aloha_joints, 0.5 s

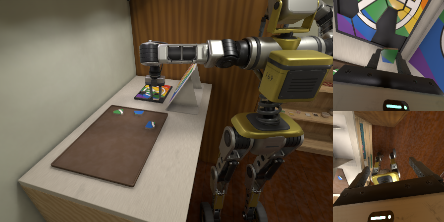R joints 110 34 -65 110 -60 116 -93, 321 -117 1258, 0 0 -100, 0 -100 0, 110. L joints 38 92 -61 98 -92 67 -5, 326 508 916, 0 0 -100, -20 -98 0, 43. Torso joints 484. Base. Camera -667 501 1441, 84 -5 -54, -6 -100 0
[0.667, 1.611, -1.073, 1.718, -1.599, 1.163, -0.084, 0.39, 1.912, 0.585, -1.138, 1.916, -1.042, 2.020, -1.619, 1.00, 0.484, 0.000, 0.000, 0.000]

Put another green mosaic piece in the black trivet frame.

[0.688, 1.496, -1.042, 1.690, -1.674, 1.227, -0.129, 0.30, 1.911, 0.585, -1.138, 1.916, -1.042, 2.020, -1.620, 1.00, 0.484, 0.000, 0.000, 0.000]
